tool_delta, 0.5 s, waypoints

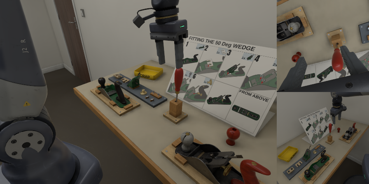R 87 200 508, 9 99 -7, -57 11 81, 66. Base. Camera 464, -3 51 86, 100 7 0

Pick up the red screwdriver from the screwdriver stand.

R480548494487506535495
